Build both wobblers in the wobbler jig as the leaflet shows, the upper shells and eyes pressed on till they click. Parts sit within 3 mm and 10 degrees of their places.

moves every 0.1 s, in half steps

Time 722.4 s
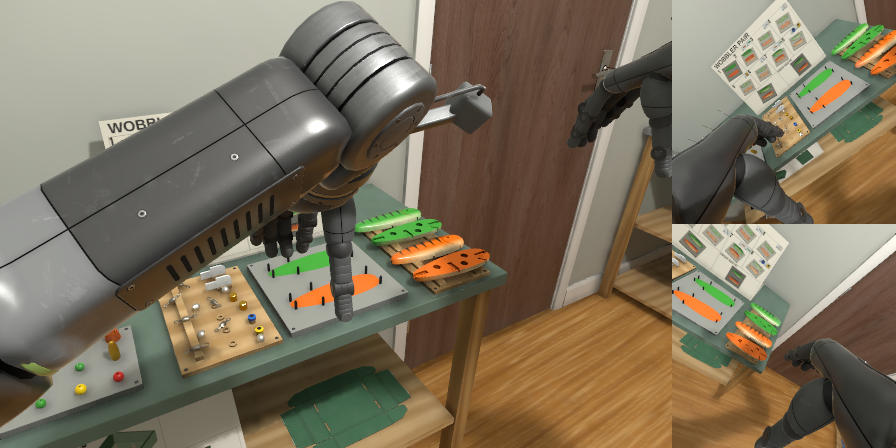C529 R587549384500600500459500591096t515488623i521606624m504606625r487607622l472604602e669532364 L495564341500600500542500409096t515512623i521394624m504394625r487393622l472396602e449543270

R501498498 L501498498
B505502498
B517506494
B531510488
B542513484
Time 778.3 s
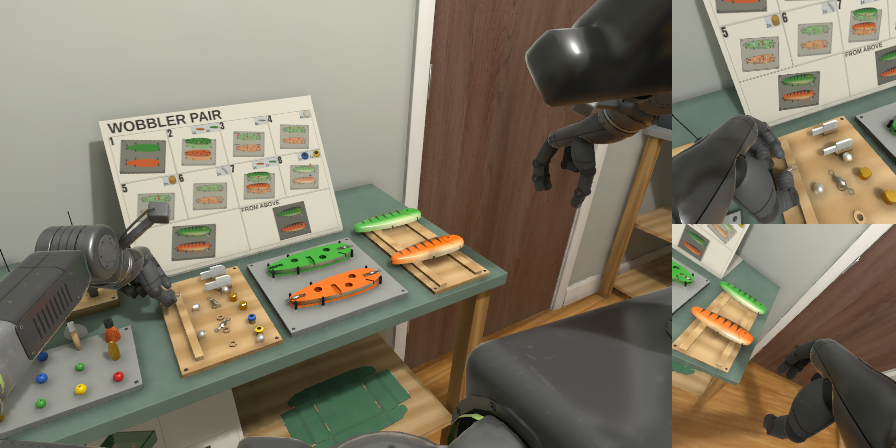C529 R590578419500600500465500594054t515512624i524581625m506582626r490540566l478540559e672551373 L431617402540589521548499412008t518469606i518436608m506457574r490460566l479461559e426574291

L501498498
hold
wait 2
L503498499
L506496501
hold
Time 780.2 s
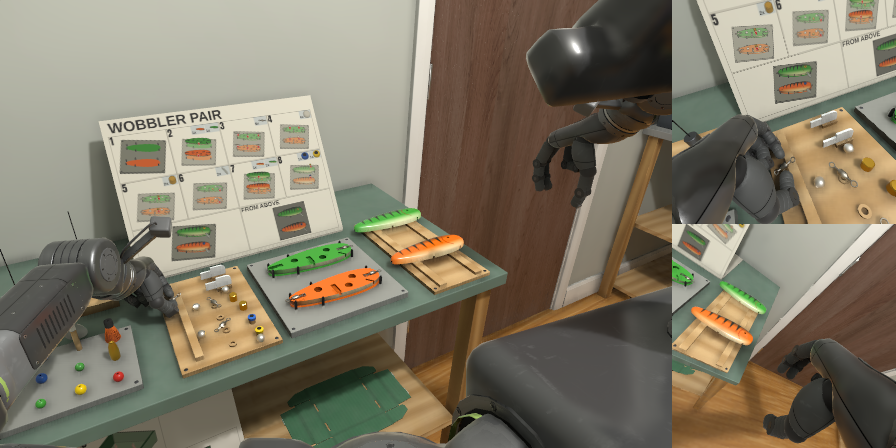C529 R590578419500600500465500594054t515512624i524581625m506582626r490540566l478540559e672551373 L431622402540589520545500411007t518469606i518437608m506457574r490460566l479461559e427576292

Li501505500
Li501505500
Lt500499500i501505500
Lt500499500i500505500
Lt500498500i500505500
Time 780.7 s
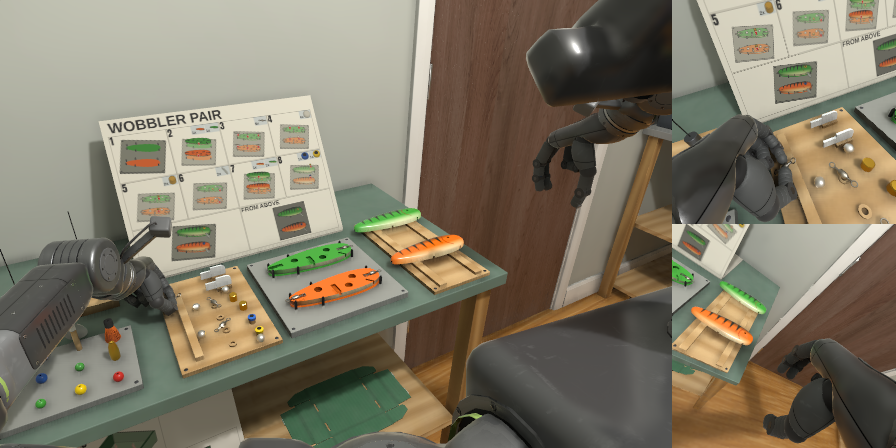C529 R590578419500600500465500594054t515512624i524581625m506582626r490540566l478540559e672551373 L431622402540589520545500411000t518464606i519444608m506457574r490460566l479461559e427576292

Lt500501499i500501499
Lt500498498i500503498m500500498r500500498l500500499
Li501503497m500500497r500500497l500500497
Lt501496498i501504498m500500497
Lm500500497r500500497
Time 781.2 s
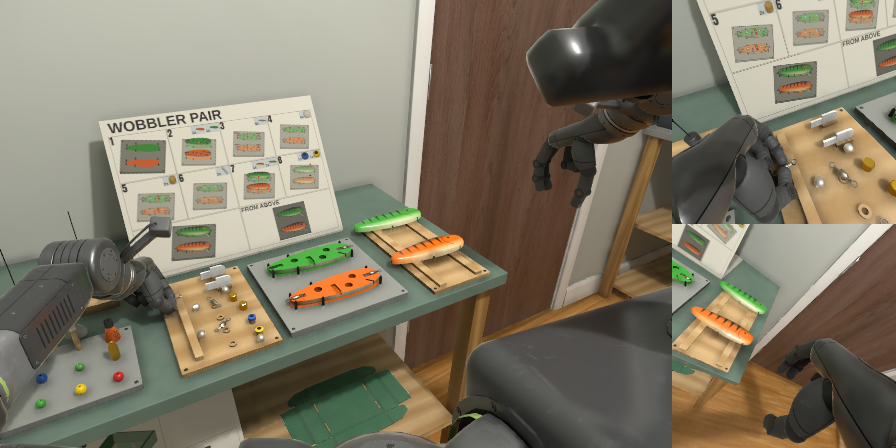C529 R590578419500600500465500594054t515512624i524581625m506582626r490540566l478540559e672551373 L431622402540589520545500411000t518464605i519446608m506456572r490460564l479461557e427576292

Lm500500497r500500497l501499498
Lm500500497l501499498
Lm500500497r500500497l501499498
Lm500500497l500500498
L503490499
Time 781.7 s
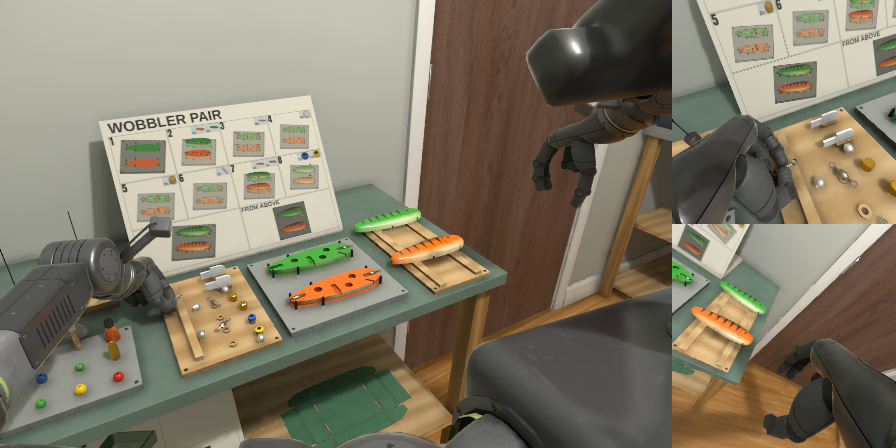C529 R590578419500600500465500594054t515512624i524581625m506582626r490540566l478540559e672551373 L431622402540589520545500411000t518464606i519446608m506456567r490460559l479460554e427576292

L503478499m500500497r500499498l500499498
L507462503497500505500
L518450508492500512500
L545450526489500519500t500497499m500499499r499499499e507468543
L573462538486500526500
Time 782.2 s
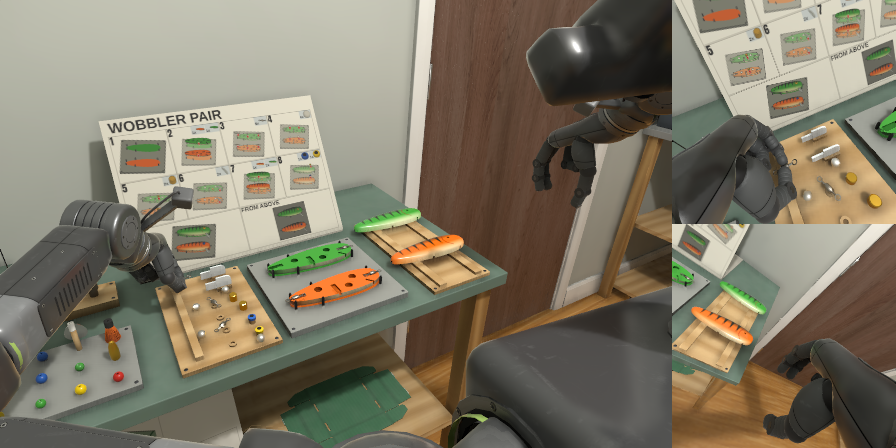C529 R590578419500600500465500594054t515512624i524581625m506582626r490540566l478540559e672551373 L437612406531594515545499411000t518464606i519446608m506456564r490459558l479459552e427572296

L592476549485500533500
L595490551485498533500
L596498554486498531500e541474605
L595500553484500530500
L588504548484500530500
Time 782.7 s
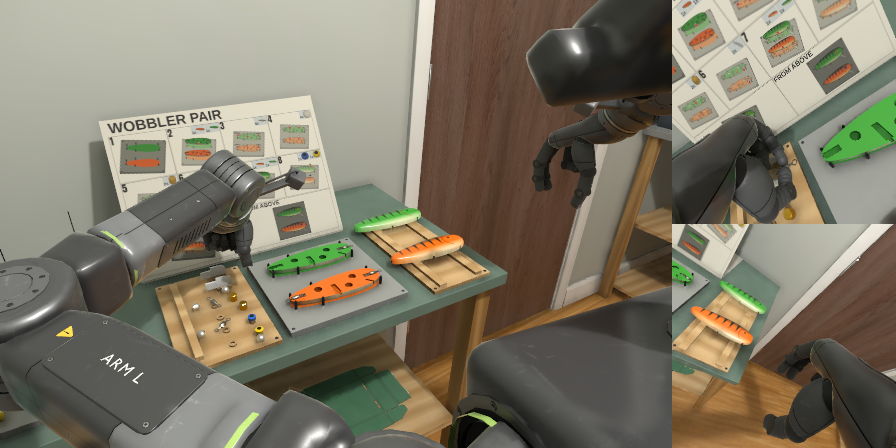C529 R590578419500600500465500594054t515512624i524581625m506582626r490540566l478540559e672551373 L461611419503600501546499411000t518464606i519446608m506455564r490459557l479458552e436565321

L580512542487500527500
L552522526491500520500
L525524512494500513500
L506516501
hold
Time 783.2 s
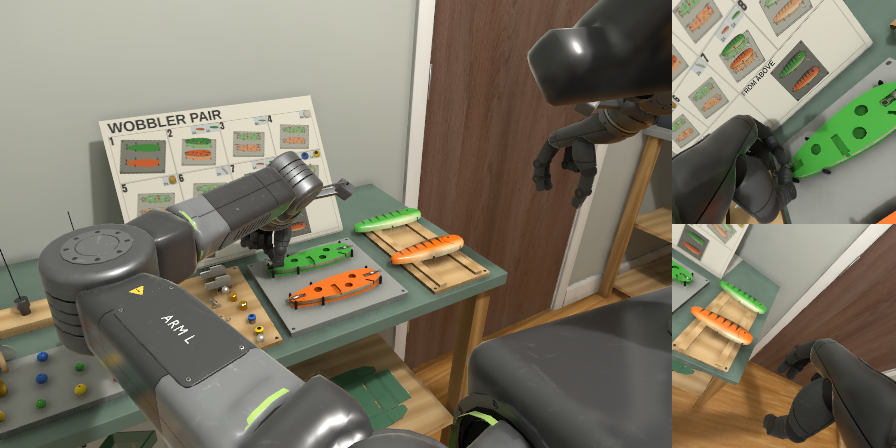C529 R591578419500600500465500594054t515512624i524581625m506582626r490540566l478540559e672551373 L470616424490599495546500411000t518464606i519447608m506455564r490459557l479458552e446564335

L499500497
hold
hold
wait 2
L495498496
hold
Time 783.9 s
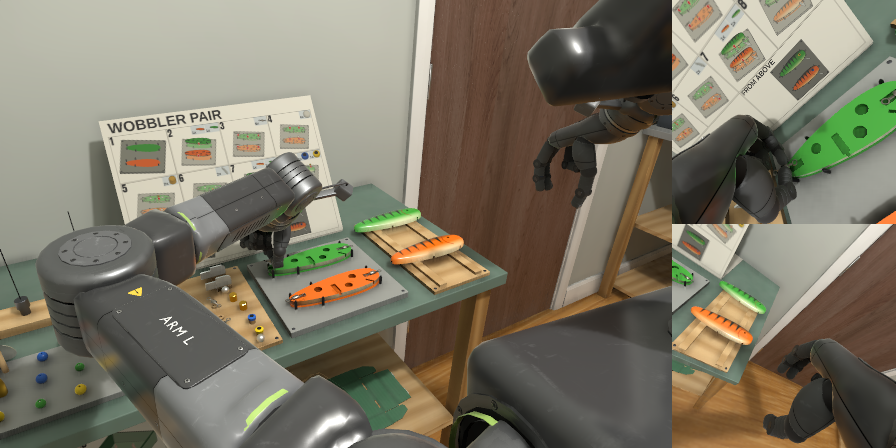C529 R591578419500600500465500594054t515512624i524581625m506582626r490540566l478540559e672551373 L469616424490599495546500411000t518464606i519447608m506455564r490459557l479458552e446564335

hold
hold
L499502497510492489500
L499506497518488480500
L497508497515490483500e484512482
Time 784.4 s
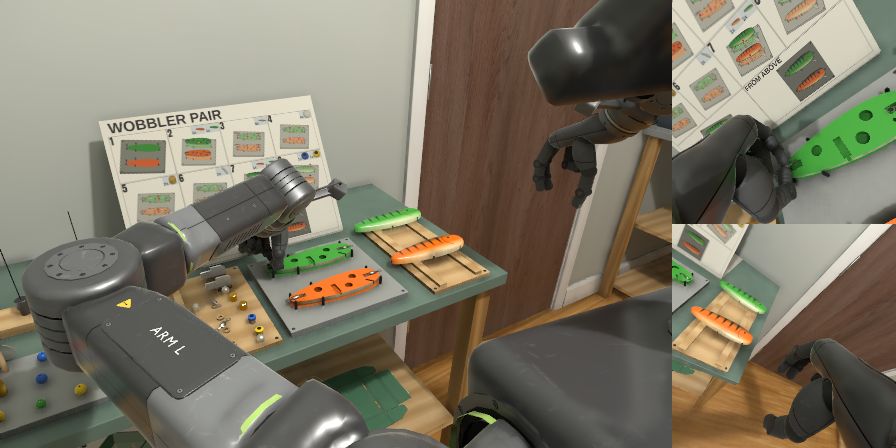C529 R591578419500600500465500594054t515512624i524581625m506582626r490540566l478540559e672551373 L470617424497600501550502414000t518464606i519447608m506455564r490459557l479458552e444567333

L499508497509494491500
hold
hold
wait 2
Lr500499500
Lt500499500i500501500
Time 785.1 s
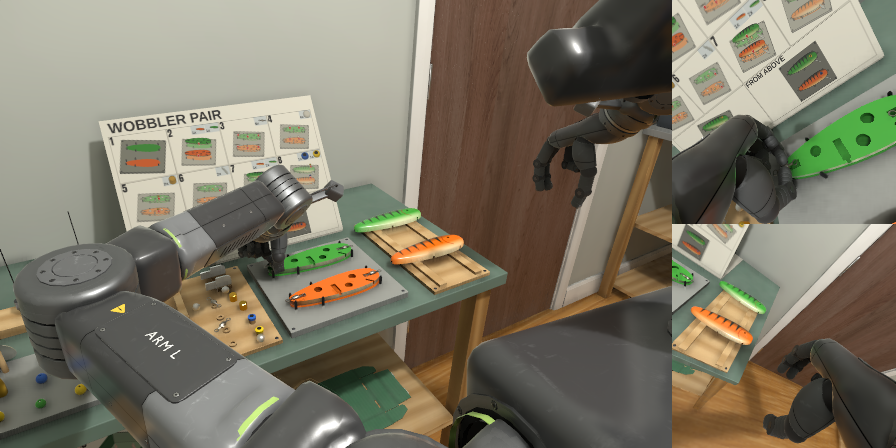C529 R591578419500600500465500594054t515512624i524581625m506582626r490540566l478540559e672551373 L470618424501600504553503415000t518464606i519446608m506455564r490458557l479458552e443567331

Lt500501500i500499500r500501500
Lt500502500r500501500
Lt500503500i500498500
Lt500504500i499493500m500501503r500500502l500501502
Lt500502500m500501506r500500504l500502503
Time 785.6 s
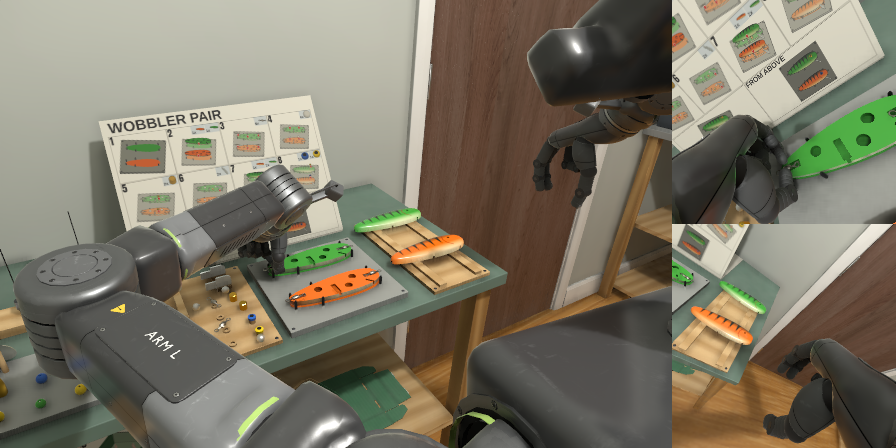C529 R591578419500600500465500594054t515512624i524581625m506582626r490540566l478540559e672551373 L470618424501600504553503415002t518466606i519445608m506455564r490459558l479459552e443567331

Lm500500506r500501503l501502503
Lm500500506r500500502l501502503
Lm500500505r500500502l501501503
Lr500500502l500500502
Lr500500502l500500502
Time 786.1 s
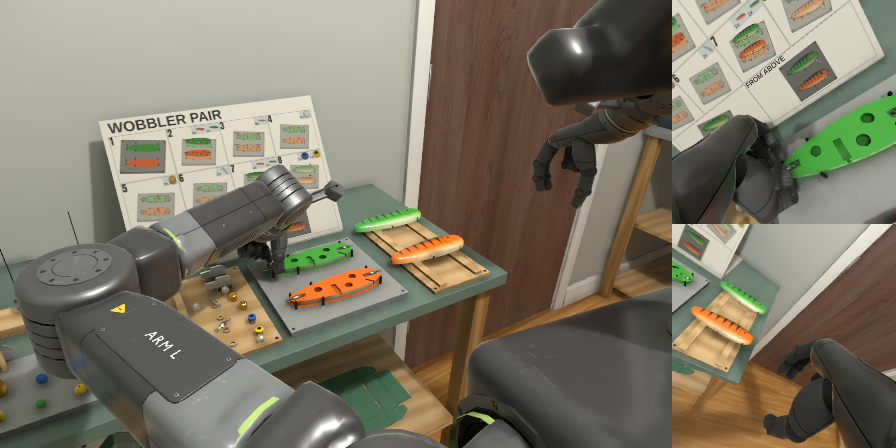C529 R591578419500600500465500594054t515512624i524581625m506582626r490540566l478540559e672551373 L470618424501600504553503415005t518468606i518439608m506457574r490460563l479461557e443567331

Lr500500502l500500502
Lr500500502
L499492497500502500500t500502501i499498500r500500502
L497478497500506500500r500500502
L490470489502516501500
L476472476504534502500t500501500
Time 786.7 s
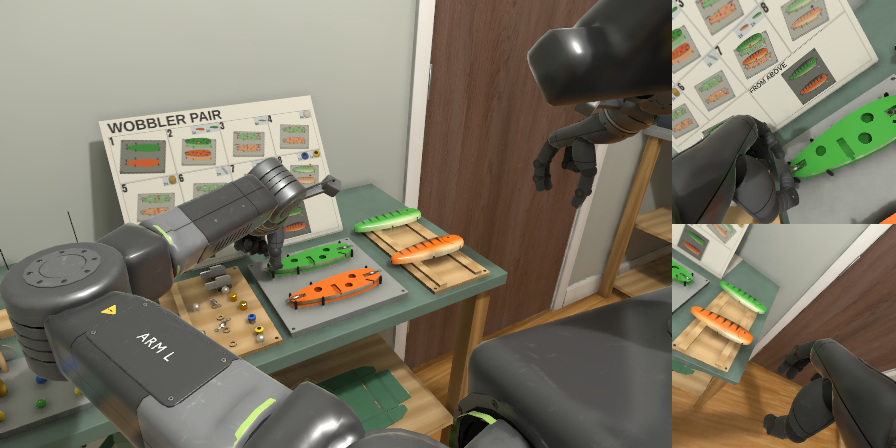C529 R591578419500600500465500594054t515512624i524581625m506582626r490540566l478540559e672551373 L469614423501600505545504411008t517469607i518437608m506456574r490460566l479461559e441566330

L464480463505550503500
L458490456505558503500
L456496453505560503500e461506422
L455498455506562501500
L455498455506562501500
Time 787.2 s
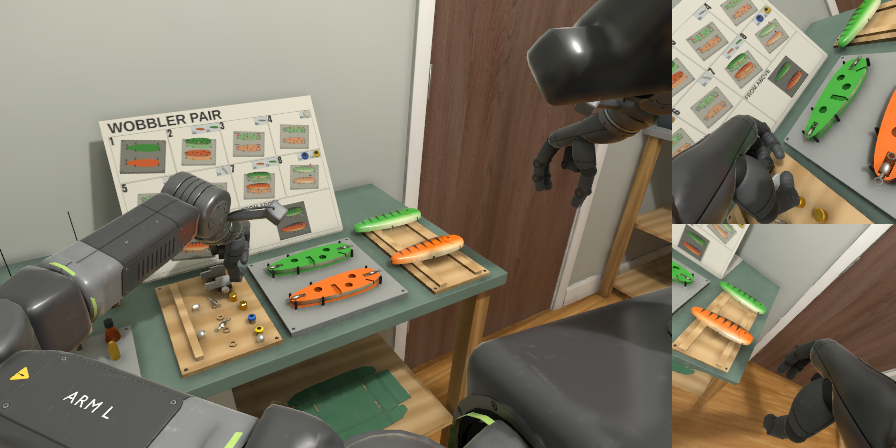C529 R590578419500600500465500594054t515512624i524581625m506582626r490540566l478540559e672551373 L458613412502600509493509401008t517470606i518437608m506456574r490460566l479461559e431567311

L455502455506562501500
L458504456506558501500
L461510460504554500500
L470516469505546498500
L485520484503530497500
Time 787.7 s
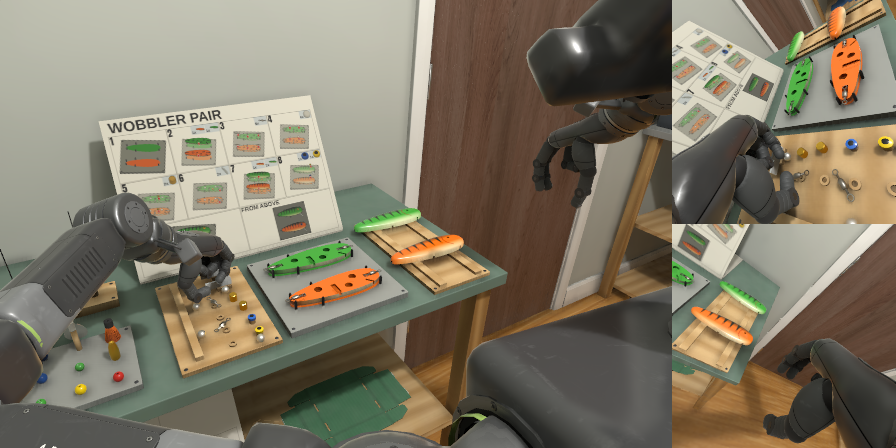C529 R590578419500600500465500594054t515512624i524581625m506582626r490540566l478540559e672551373 L448616403508599512450514415008t517470606i518437608m506456574r490460566l479461559e428573301

L496516494503516499500
L501506498
hold
L501498498
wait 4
L503498499
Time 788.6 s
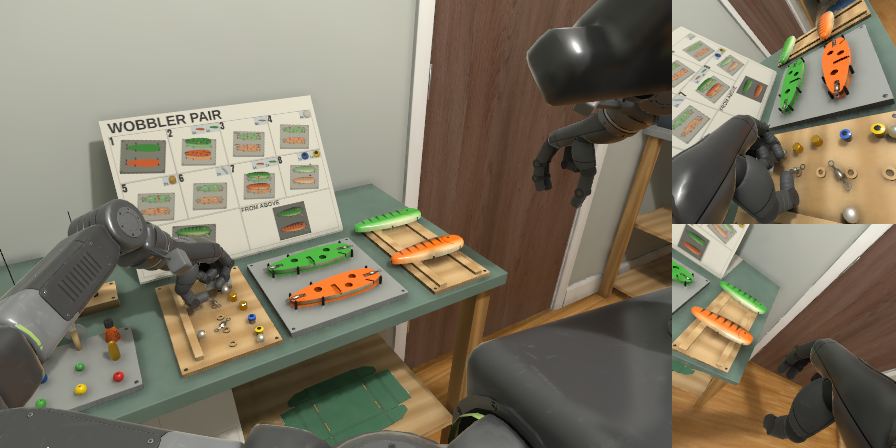C529 R590578419500600500465500594054t515512624i524581625m506582626r490540566l478540559e672551373 L448617403508599512446514417008t517470606i518437608m506456574r490460566l479461559e428575301

hold
hold
hold
L501510498499502502500
L499520497
L499522497
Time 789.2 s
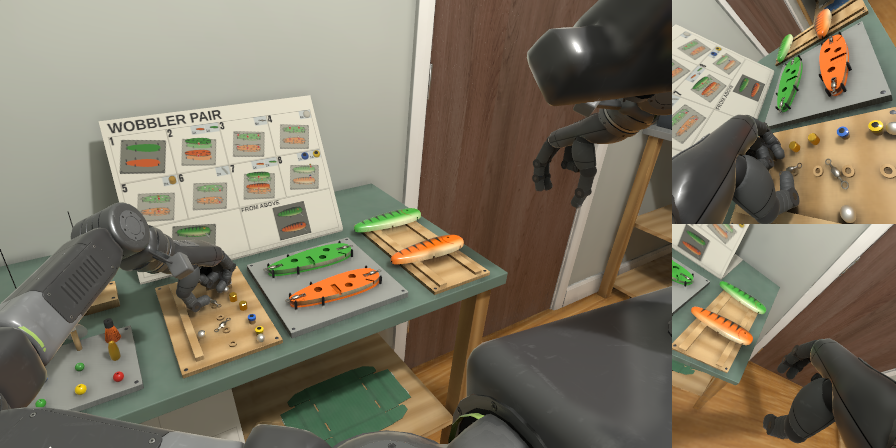C529 R590578419500600500465500594054t515512624i524581625m506582626r490540566l478540559e672551373 L448620402508599511445514417008t517470606i518437608m506456574r490460566l479461559e428576301

L501516498
hold
hold
L501498498
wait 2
Lt500495500i501505500
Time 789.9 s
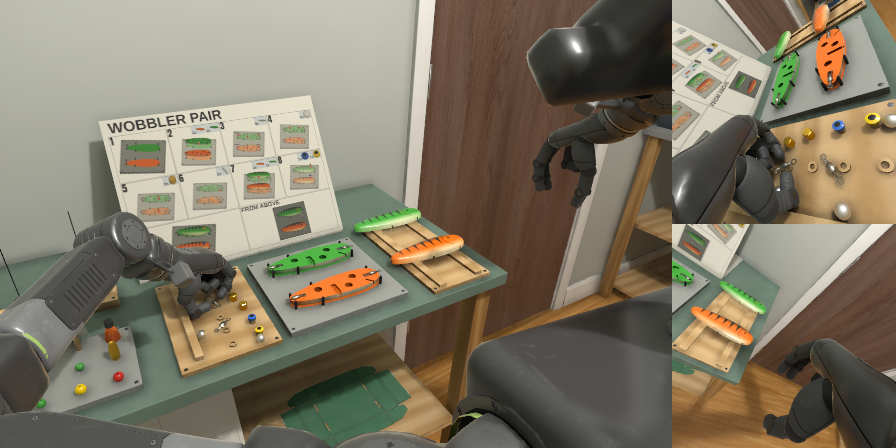C529 R590578419500600500465500594054t515512624i524581625m506582626r490540566l478540559e672551373 L448622402508599511445514417008t517470606i518437608m506456574r490460566l479461559e429577301

hold
Li501505500
Lt500498500i500506500
Li500505500
Lt500499500i501505500
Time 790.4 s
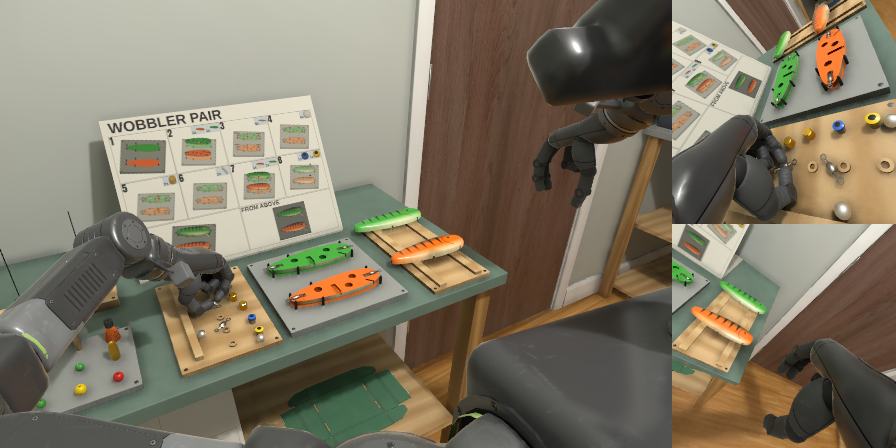C529 R590578419500600500465500594054t515512624i524581625m506582626r490540566l478540559e672551373 L448622402508599511445514417000t517465607i519444609m506456574r490460566l479461559e428577301

Lt500501500i500501499
Lt500499499i500503498r500500499
Lt500498498i500504497m500500497r500500497l500500498
Li501503498l501500497
Lt501496498i501504498m500500497r500500497
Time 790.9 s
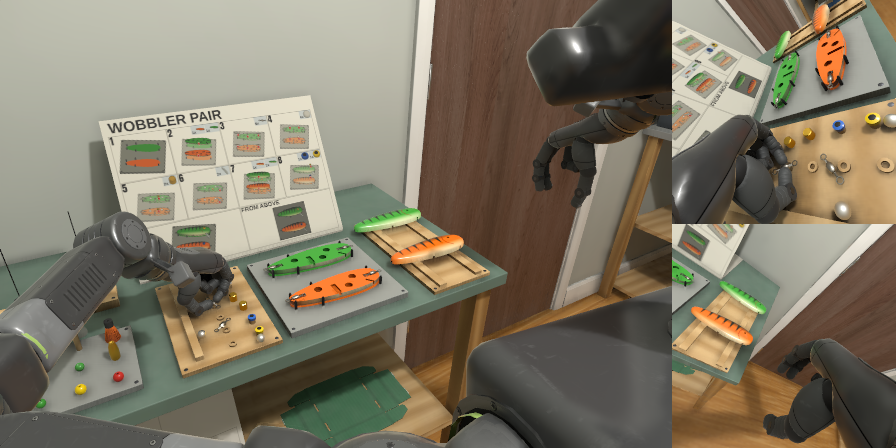C529 R590578419500600500465500594054t515512624i524581625m506582626r490540566l478540559e672551373 L448622402508599511445514417000t517465606i519446608m507456571r490460564l479461557e428577301

Lm500500497r500500497l501499497
Lm500500497r500500497
Lm500500497r500500497l500500498
Lm500500497r500500497l500499498
L501496498
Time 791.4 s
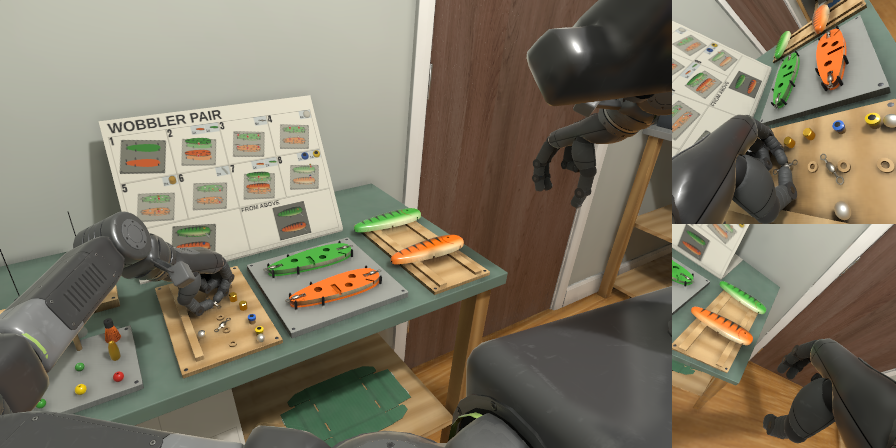C529 R590578419500600500465500594054t515512624i524581625m506582626r490540566l478540559e672551373 L448622402508599511445514417000t518464606i519446608m507456567r490460559l479460553e428577301

L501490498m500500497r500499498e499490502
L501480498
L504464500500504500500m500499498l500499499
L515450500497508501500
L543448502497516503500r499499499
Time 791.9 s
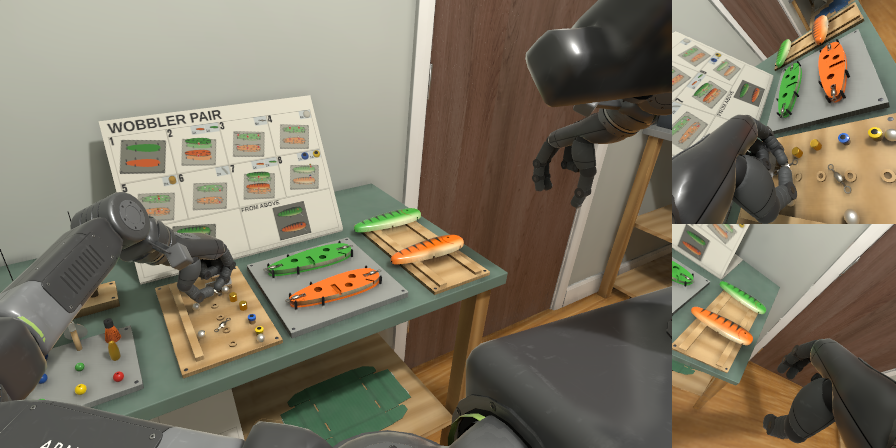C529 R590578419500600500465500594054t515512624i524581625m506582626r490540566l478540559e672551373 L450614403508599510442513419000t518464606i519447608m507455564r490459558l479459552e428574302

L574456506496522505500
L593474508496524505500
L601488510496524505500e517486550
L602496508495524506500
L604498509495526506500
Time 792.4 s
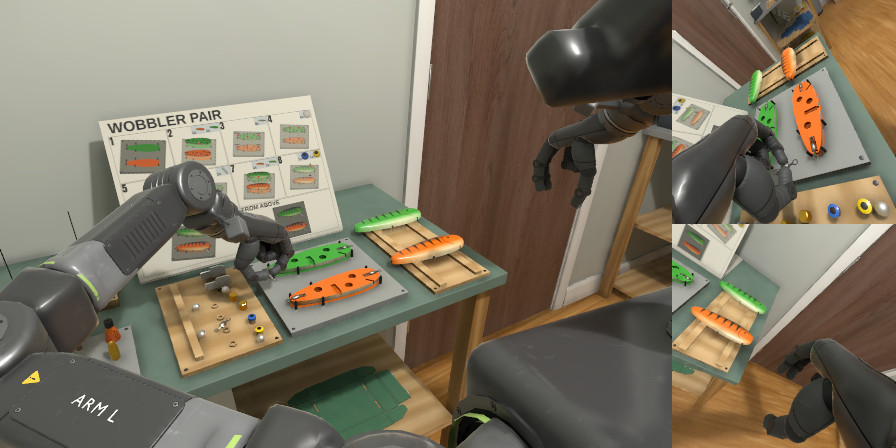C529 R590578419500600500465500594054t515512624i524581625m506582626r490540566l478540559e672552373 L472610405505600505427507432000t518464606i519447608m507455564r490458557l478459552e432570313

L604500509496526505500
L600500507498524504500e531494556
L594508506497522505500e534494555
L582514505497520505500e532498550
L554524503498516504500
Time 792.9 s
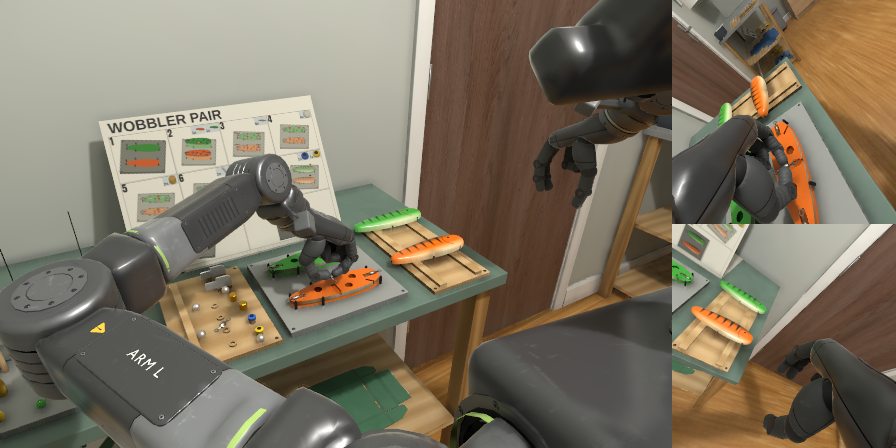C529 R591578419500600500465500594054t515512624i524581625m506582626r490540566l478540559e672551373 L497612407500600501414501449000t518464606i519447608m507455564r490458557l478459552e440570328

L524526500
L505516498500504500500
hold
hold
hold
hold
